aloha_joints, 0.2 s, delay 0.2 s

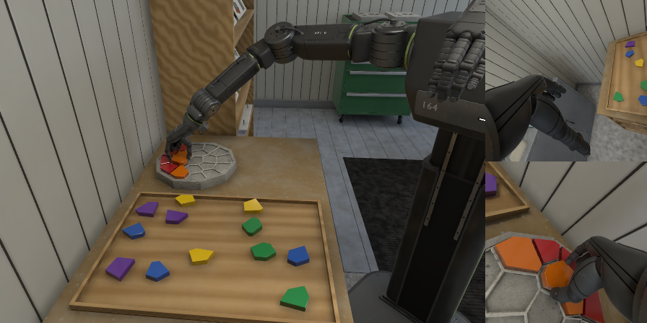R joints 82 80 -116 71 66 -27 50, 478 -649 53, 0 -1 -100, 81 -59 1, 29, tips 12 11 104, 12 67 105, 6 38 53, -9 36 47, -18 35 43. L joints 154 30 -114 122 106 -70 85, 409 43 440, 0 0 -100, -100 0 0, 81, tips 13 10 103, 18 -89 104, 3 -90 105, -11 -90 102, -24 -88 86. Torso joints 769. Base. Camera 925 204 586, -55 -66 -51, -76 65 -1
[2.696, 0.525, -1.983, 2.129, 1.845, -1.225, 1.477, 1.00, 0.013, 0.010, 0.103, 0.018, -0.089, 0.104, 0.003, -0.090, 0.105, -0.011, -0.090, 0.102, -0.024, -0.088, 0.086, 1.431, 1.403, -2.016, 1.235, 1.155, -0.470, 0.874, 0.36, 0.012, 0.011, 0.104, 0.012, 0.067, 0.105, 0.006, 0.038, 0.053, -0.009, 0.036, 0.047, -0.018, 0.035, 0.043, 0.769, 0.000, 0.000, 0.000]

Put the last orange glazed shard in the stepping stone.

[2.696, 0.525, -1.983, 2.129, 1.845, -1.225, 1.477, 1.00, 0.013, 0.010, 0.103, 0.018, -0.089, 0.104, 0.003, -0.090, 0.105, -0.011, -0.090, 0.102, -0.024, -0.088, 0.086, 1.433, 1.404, -2.015, 1.233, 1.160, -0.471, 0.867, 0.39, 0.012, 0.010, 0.104, 0.012, 0.069, 0.105, 0.006, 0.037, 0.053, -0.009, 0.036, 0.047, -0.018, 0.035, 0.042, 0.769, 0.000, 0.000, 0.000]
